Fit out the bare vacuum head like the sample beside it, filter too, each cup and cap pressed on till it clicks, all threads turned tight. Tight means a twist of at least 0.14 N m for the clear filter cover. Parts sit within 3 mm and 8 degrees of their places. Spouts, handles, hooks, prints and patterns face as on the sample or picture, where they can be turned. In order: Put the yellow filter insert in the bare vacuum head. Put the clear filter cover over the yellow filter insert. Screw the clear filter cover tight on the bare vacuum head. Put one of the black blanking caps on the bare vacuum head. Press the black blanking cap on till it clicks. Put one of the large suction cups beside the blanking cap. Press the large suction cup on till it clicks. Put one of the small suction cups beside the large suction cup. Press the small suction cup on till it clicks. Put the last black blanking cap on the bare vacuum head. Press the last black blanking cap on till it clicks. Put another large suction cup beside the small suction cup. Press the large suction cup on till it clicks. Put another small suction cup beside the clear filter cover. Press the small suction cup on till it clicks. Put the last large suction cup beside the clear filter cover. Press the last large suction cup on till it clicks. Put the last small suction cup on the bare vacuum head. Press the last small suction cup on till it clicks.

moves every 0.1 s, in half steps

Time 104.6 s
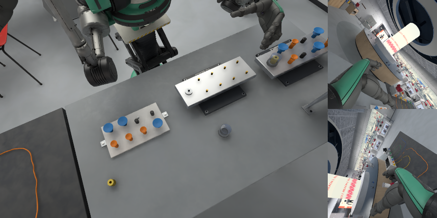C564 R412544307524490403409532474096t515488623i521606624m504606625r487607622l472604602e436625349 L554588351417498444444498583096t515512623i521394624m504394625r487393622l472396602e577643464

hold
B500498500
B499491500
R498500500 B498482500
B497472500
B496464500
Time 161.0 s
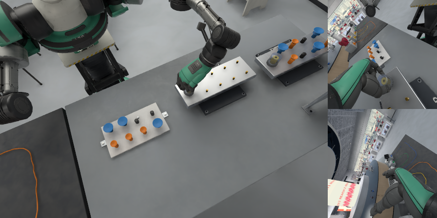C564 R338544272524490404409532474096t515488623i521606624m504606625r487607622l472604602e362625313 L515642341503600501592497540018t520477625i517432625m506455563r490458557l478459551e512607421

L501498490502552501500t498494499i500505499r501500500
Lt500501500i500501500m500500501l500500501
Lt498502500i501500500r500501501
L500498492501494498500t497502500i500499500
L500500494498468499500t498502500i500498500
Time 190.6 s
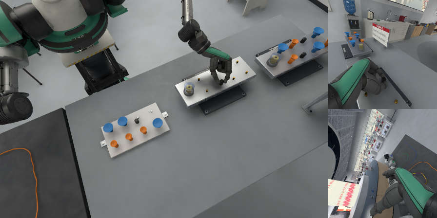C564 R338544271524490404409532474096t515488623i521606624m504606625r487607622l472604602e361625313 L547646348510574433401502487003t515466624i516440625m507455562r490457556l478458551e511610462

L500514500
L500508500
hold
hold
L500502500t502490497i502510497
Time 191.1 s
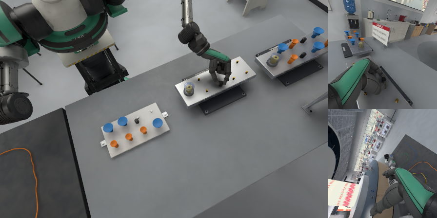C564 R338544271524490404409532474096t515488623i521606624m504606625r487607622l472604602e361625313 L547648348510574433401502487003t515466624i516440625m507455562r490457556l478458551e511610462

Lt500497499i500503499
L499502502t500501500i500499500
L499500504t500501500
L498498508t500502500i500498500
L499496510t500502500i500498500
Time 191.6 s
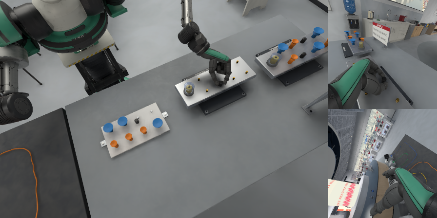C564 R338544271524490404409532474096t515488623i521606624m504606625r487607622l472604602e361625313 L547648348510574433401502487006t515468624i516438626m507455562r490457556l478458551e511610462

L499490512t499504500i499497500
L499484510m500500502r500501502l500501501
L499480504t500503500i500498500m500503504r500504504l501503503
L499480498t500497500i500504500m499502512r500503510l501503509
L500484492t500495500i500506500
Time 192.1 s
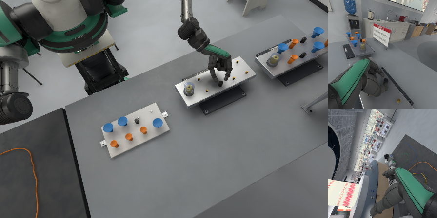C564 R338544271524490404409532474096t515488623i521606624m504606625r487607622l472604602e361625313 L547645350510574433401502487011t515472624i515435626m507457565r490459559l478460553e510609464

L502490492i500506500
L502496492t500496500i501506500m500499502
L501500496t500496500i501506500
L501504498t500496500i501506500
L500506500t500496500i501506499
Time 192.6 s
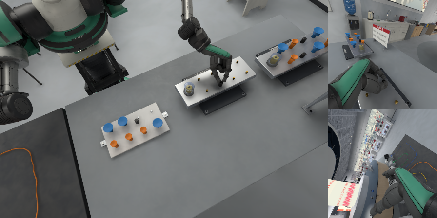C564 R338544271524490404409532474096t515488623i521606624m504606625r487607622l472604602e361625313 L547644348510574433401502487000t515464624i516445626m506457574r490460566l479461560e511610462

L500510500t500496500
L500514500t500496500
L499522502t500495500i500499500
L498530501502500501500t500497499i500502499
L500540500t500493497i501508497m500500498r500500498l500499498
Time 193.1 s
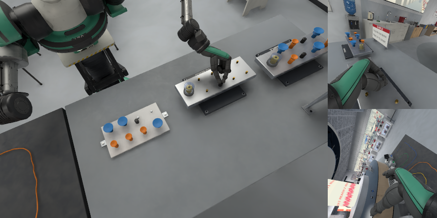C564 R337544272524490404409532474096t515488623i521606624m504606625r487607622l472604602e361625313 L547645348511573432401503487000t517460625i517446626m506457574r490460566l479461560e511610463

L500550500t500488495i502514495m500500497r500500497l501500497
L500554500t499487495i502516494m500500497l501500497
L501556498m500500497r500500497l501500497
Li501514494m500500497r500500497
Lm500500497l500500498
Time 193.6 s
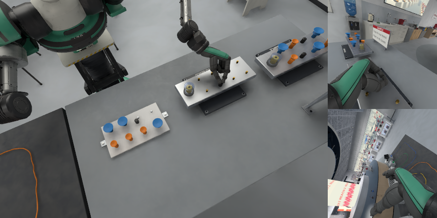C564 R336544272524489404409532474096t515488623i521606624m504606625r487607622l472604602e361625313 L547646349513571431401505487000t519460624i518448626m506457570r490460562l479461556e511610463

Lm500500497r500500497l500500498
hold
Lm500500497r500499497l500499498
L499548496
L499538496m500500497l500499498
L499522496
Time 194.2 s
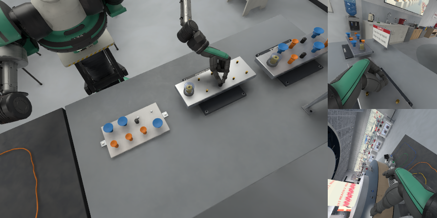C564 R337544272524489404409532474096t515488623i521606624m504606625r487607622l472604602e361625313 L547646349513572431401505487000t520460624i519448626m506457565r490459558l479460553e511610463

L499502496m500499498r500499499l500499499
L494478498t497491496i500511495m500499500
L484452500501502502500t497503499i499498499m500500504r500500503l500501502
L460434494498504501500t498518500i498482500m500501509r499499505l501502506e501484496
L429442478496506501500t499523501i498476501m500501508r500501507l500501504e506484485
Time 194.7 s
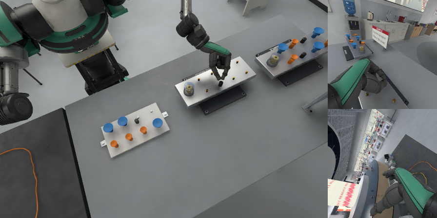C564 R338544271524490404409532474096t515488623i521606624m504606625r487607622l472604602e361625313 L544639348510574433401502488000t516463623i517444625m506457568r490459560l479460554e511609463

L407462459496506501500m500500505l500500503
L397482451496506501500i499491500m500500502r500500502l500500502
L394492448m500500502r500500502
L391500449498506501500l500500502
L391504451496506501500
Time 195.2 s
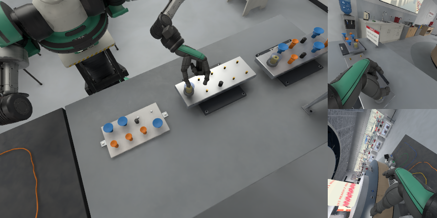C564 R338544271524490404409532474096t515488623i521606624m504606625r487607622l472604602e361625313 L519633337506571430400501492027t515482624i515424626m506457574r490459565l478461558e514609450

L393512452496506501500l501500502
L395524450496506501500r500500501e499518417
L401538452496506501500e494522420
L412550459496506501500e489526429
L426558466496506501500e488530443
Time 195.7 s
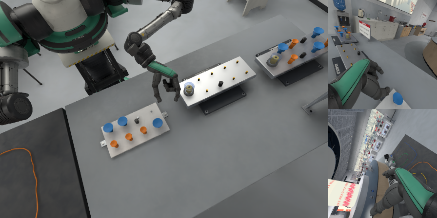C564 R338544271524490404409532474096t515488623i521606624m504606625r487607622l472604602e361625313 L495638326503569427400501497027t515483624i515424626m506457574r490459566l479461560e513615430

L445558473496504501500
L461552482498504501500
L476542490
L489528495
L498516499
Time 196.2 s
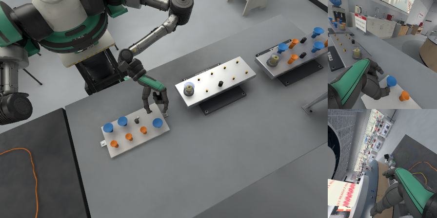C564 R338544271524490404409532474096t515488623i521606624m504606625r487607622l472604602e361625313 L484652320500567426400500500027t515483624i515424626m506457574r490459566l479461560e510621422

L500506500
hold
hold
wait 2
L502506494
L500512484
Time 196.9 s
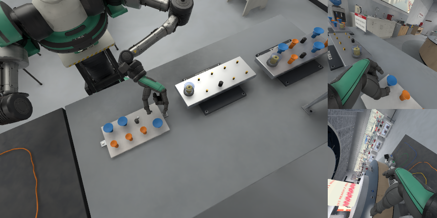C564 R338544271524490404409532474096t515488623i521606624m504606625r487607622l472604602e361625313 L484653320500567426400500500027t515483624i515424626m506457574r490459566l479461560e510621422

L499522473
L498526467
L500526467
L499520471t500497500i500503500
L499514481t500495500i500505500e494500484
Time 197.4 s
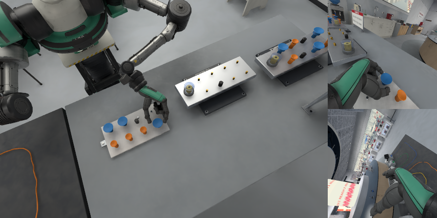C564 R338544271524490404409532474096t515488623i521606624m504606625r487607622l472604602e361625313 L484659312500567426400500500026t515482624i515425626m506457574r490459566l479461560e507625417

L501508490498500499500t500495500i500505500
L501502496t500496500i500506500
Lt500496500i500506500
Lt500496500i500506500
Lt500496500i500501500
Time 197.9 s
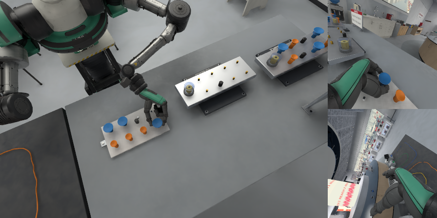C564 R338544271524490404409532474096t515488623i521606624m504606625r487607622l472604602e361625313 L484660311500567425400500500016t515475624i515432626m506457574r490459566l479461560e507624416

L498500499t500496500
Lt500495500
L498494499
L500490500t500498499i500506498r500500499l500500499
L500480500t500494498i501512497m500500498r500500498l500500498
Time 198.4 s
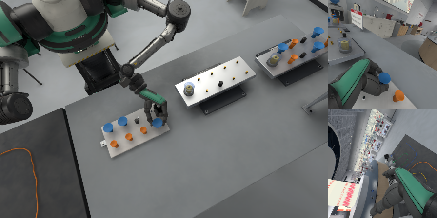C564 R338544271524490404409532474096t515488623i521606624m504606625r487607622l472604602e361625313 L484659311500567426400500500012t515472625i515431626m506457574r490459566l479461560e507624415

L499476502t501489497i502516496m500500497r500500497l500500497
L499474502t501488497m500500497r500500497
L499478502t501487497i501512497m500500497r500500497l501500497
Lt501491498i501507499m500500497r500500497
L500494500t501494498i500504499m500500497r500500497l501499498
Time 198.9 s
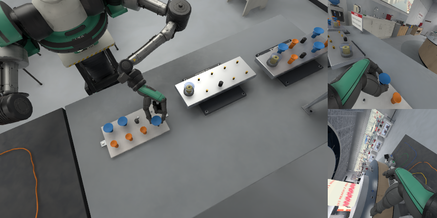C564 R338544271524490404409532474096t515488623i521606624m504606625r487607622l472604602e361625313 L484654311500567426400500500011t515472624i515435625m506457570r490460562l479461556e508623415

Lm500500497r500500497l500500498
Lm500500497l500499498
Lt500496499r499499498
L502494501
L507486504
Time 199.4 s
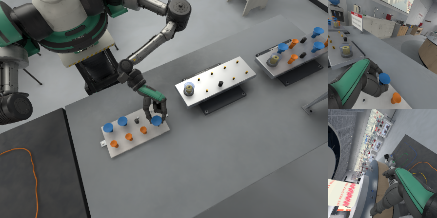C564 R338544271524490404409532474096t515488623i521606624m504606625r487607622l472604602e361625313 L484653311500567426400500500010t515471624i515435625m507457566r490459558l479459553e508622415

L516470510500498500500
L527454517498498499500e513474522
L541436525498496499500
L556426533498496499500
L568428540496494499500
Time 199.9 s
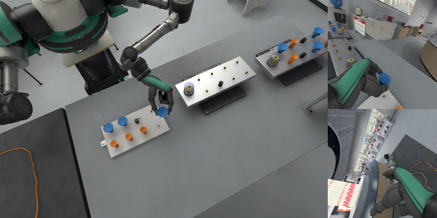C564 R338544271524490404409532474096t515488623i521606624m504606625r487607622l472604602e361625313 L492641316502566425400500498010t515471624i515435625m507457566r490459558l479459553e511617422

L581438546496494499500
L588456552496494499500e515474585
L594470553497496497500e510476589
L595484556497496497500e503482592
L599494557496494499500e497488590
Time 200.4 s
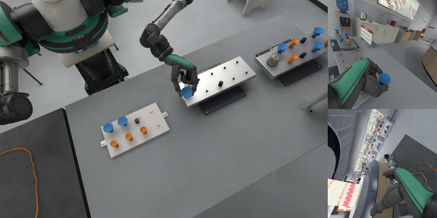C564 R338544271524490404409532474096t515488623i521606624m504606625r487607622l472604602e361625313 L514631328506563423400502494010t515471624i515435625m507457566r490459558l479459553e514611443

L599500557496494499500e493488585
L599500557496494499500
L597500556
L599500557498494499500
L599500557496494499500
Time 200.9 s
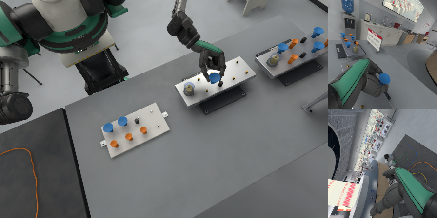C564 R338544271524490404409532474096t515488623i521606624m504606625r487607622l472604602e361625313 L537631341509561422401502490010t515471624i515435625m507457566r490459558l479459553e511608462

L595502556
L586512551499496498500
L572526541499496498500
L552540530t500494499i501506498m500499499r500499499
L531544516t500495499i501506499
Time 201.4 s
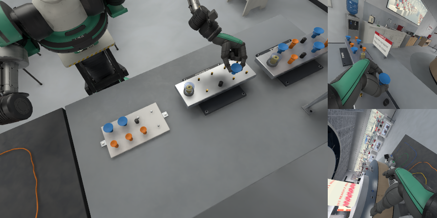C564 R338544271524490404409532474096t515488623i521606624m504606625r487607622l472604602e361625313 L559635353513560421401503486010t515471624i515435625m507456566r490459558l479459553e508607471

L514540508
L505528503i501505499
L499514502
L498504499
L498500499
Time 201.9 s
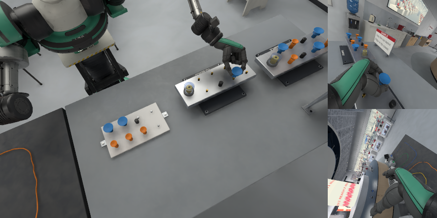C564 R338544271524490404409532474096t515488623i521606624m504606625r487607622l472604602e361625313 L561642355513560421401503486011t515471624i516435625m507456565r490458558l479459553e508607471

L500500500
hold
hold
L499502502487500501500
L499506502479500501500
L499508502484500500500
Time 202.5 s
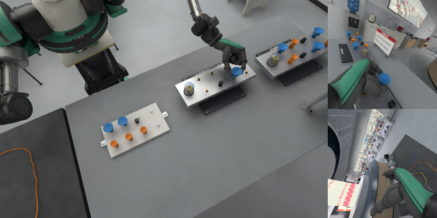C564 R338544271524490404409532474096t515488623i521606624m504606625r487607622l472604602e361625313 L561642355513554417401502486011t515471624i516435625m507456565r490458558l479459553e507607472

L499506502
L500506500
L500510500
L500512500
L499512502
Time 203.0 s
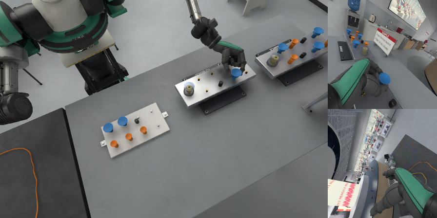C564 R338544271524490404409532474096t515488623i521606624m504606625r487607622l472604602e361625313 L561644355513552415401502486011t515471624i516435625m507456565r490458558l479459553e507608472

L500508500
hold
hold
hold
L500500500t501497500i500503500
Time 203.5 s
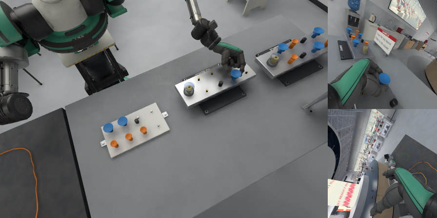C564 R338544271524490404409532474096t515488623i521606624m504606625r487607622l472604602e361625313 L561646355513552415401501486011t515471624i516435625m507456565r490458558l479459553e507608472

L499502502t501500500i500501500
Lt500501500i500499500
L499498504t499502500i500498500
L498496506t499502500i500497500
L497494510t500503500i500497500
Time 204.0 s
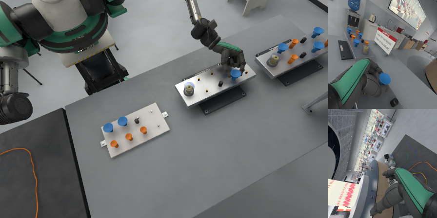C564 R338544271524490404409532474096t515488623i521606624m504606625r487607622l472604602e361625313 L561645355513552415401501486015t515474624i515432626m507456565r490458558l479459553e507608472

L497492520t500504500i500496500
L497490526m500501504r500500502l500500502
L498484524t500503500m500501506l500501504
L498480516t500497500i500503500m500500509r500502508l500502506
L499478504t500495500i500505500
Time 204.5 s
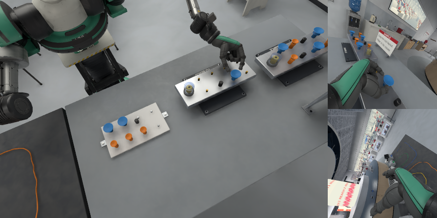C564 R338544271524490404409532474096t515488623i521606624m504606625r487607622l472604602e361625313 L560643360513551415401502486019t515477624i515429626m507457571r490459561l479461557e505605477

L500480492i500505500r500501505
L500486484t500496500i500506500
L503492480t500497500i500505500
L504498485t500497500i500506500
L504500486t500497500i500506500
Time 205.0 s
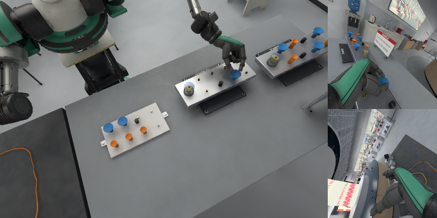C564 R338544271524490404409532474096t515488623i521606624m504606625r487607622l472604602e361625313 L561640356513552415401501486008t515470624i516439626m507456575r490460566l478461559e506606474

L500502492t500497500i501506500
L500504494t500497500i501506500
L501506498t500496500i501506500
L500506500t500496500i501506499
L499508502t499496500
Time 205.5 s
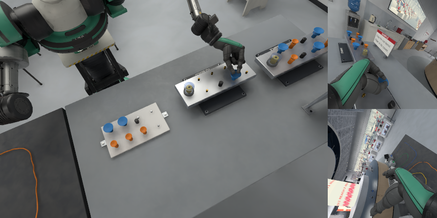C564 R338544271524490404409532474096t515488623i521606624m504606625r487607622l472604602e361625313 L561641355513552415401501486000t515465624i517448625m507456575r490460566l478461559e507607473

L499514502t500496500
L500522500t500496500
L500530500t499496500
L500538500t497497500
L500546500t496497500
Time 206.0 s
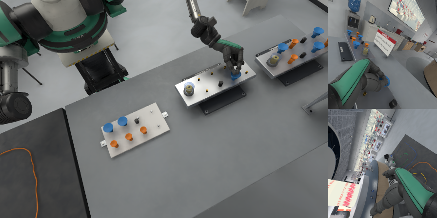C564 R337544272524490404409532474096t515488623i521606624m504606625r487607622l472604602e361625313 L561643356514549414401503486000t520459624i518448625m507456575r490460566l478461559e507607473

L501552498t496499499i499502499
L501556498t496493497i500508497m500500497r500500498l500499499
Lt497488495i501514495r500500497l501500497
Lt497487495m500500497l501499497
Li501513494m500500497r500500497
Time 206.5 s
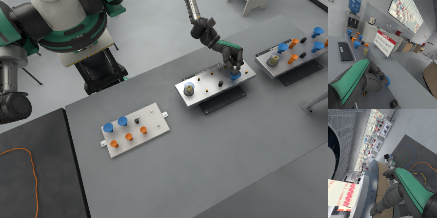C564 R336544272524490404409532474096t515488623i521606624m504606625r487607622l472604602e361625313 L561644356515548414401504485000t521459624i519450625m507456571r490460563l479461557e507607473

Lm500500497r500500497l501499498
Lt496487495m500500497l500500498
L499546496m500500497r500500497l500500498
L499534496m500500497l500500498
L499516496m500500497r500499497l500499498
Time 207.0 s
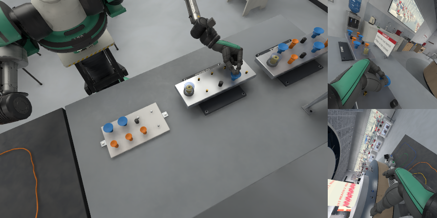C564 R337544272524490404409532474096t515488623i521606624m504606625r487607622l472604602e361625313 L561644356515549414401503485000t521458624i519449625m507456566r490460559l479460553e507607473

L499494496m500500497l500499498
L493470496t496491496i500512495m500500499l500500499
L482446497503502503500t496502499i499500499m500501503r500500502l501501502
L459440491502506501500t497514501i498486501m500501507r500501504l500501504
L430456474504510499500t497517501i497481501m500500509r500501508
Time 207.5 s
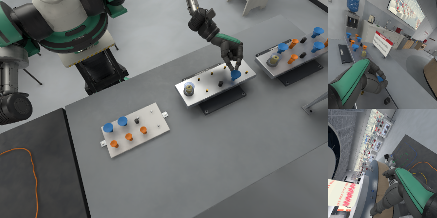C564 R338544272524490404409532474096t515488623i521606624m504606625r487607622l472604602e361625313 L556635354511552415401501488001t516466624i517442625m507457570r490460561l479460555e506606474

L410476458506512500500
L401490450506510502500m500500502r500499503l500500502
L399496449506510502500m500500501r500499501
L400498449506510500500l500500502e520510456
L399500451506512500500
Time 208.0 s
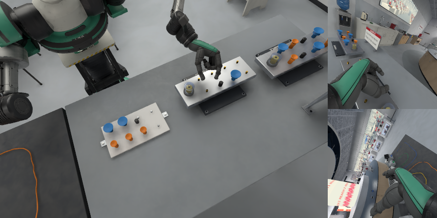C564 R338544271524490404409532474096t515488623i521606624m504606625r487607622l472604602e361625313 L531632342504557418400502497018t515476624i515430626m507457574r490460566l478461558e509608467

L401498450506512500500l501500502
L401502450506512502500
L401500450506512502500
L399500451506510502500e512512421
L399502451506510500500e509510416
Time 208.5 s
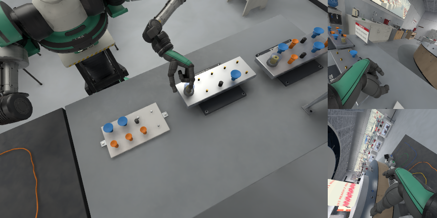C564 R338544271524490404409532474096t515488623i521606624m504606625r487607622l472604602e361625313 L506632330496561421400501506018t515477624i515430626m507457574r490460566l479461559e513611450

L401508450504510499500e504514412
L401516450506512500500e498518411
L407528453506512502500e491520413
L412540457506512502500e489520423
L425552462506512502500
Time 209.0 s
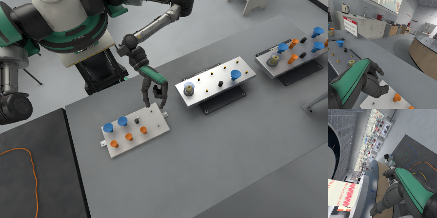C564 R338544271524490404409532474096t515488623i521606624m504606625r487607622l472604602e361625313 L484638319489564424401501515018t515477624i515430626m507457574r490460566l479461559e513616429

L438554467506510500500
L454552478504508499500
L469548486502506501500
L482536491
L493524496
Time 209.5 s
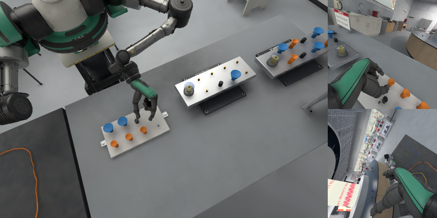C564 R338544271524490404409532474096t515488623i521606624m504606625r487607622l472604602e361625313 L473651314484567427402500521018t515477624i515430626m507457574r490460566l479461559e509622420

L498514499
hold
hold
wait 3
L498506493
L496514483e494500484
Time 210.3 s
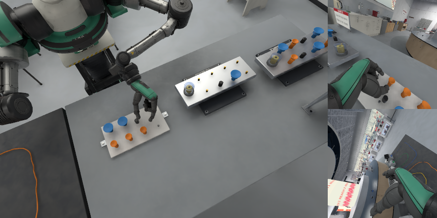C564 R338544271524490404409532474096t515488623i521606624m504606625r487607622l472604602e361625313 L473652313484567427402500521018t515477624i515430626m507457574r490460566l479461559e509623419

L493524471
L494524466
L494526467
L494522474t500497500i500505500
L496514483t500495500i500507500
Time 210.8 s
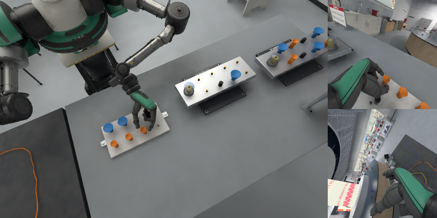C564 R338544271524490404409532474096t515488623i521606624m504606625r487607622l472604602e361625313 L471658306484567427402500521017t515476624i515430626m507457574r490460566l479461559e506625413

L499508489t500495500i500507500
L500502494t500495500i501508499
Lt500495500i501508500
Lt500496500i501507500
L499500502t500499499i500502499
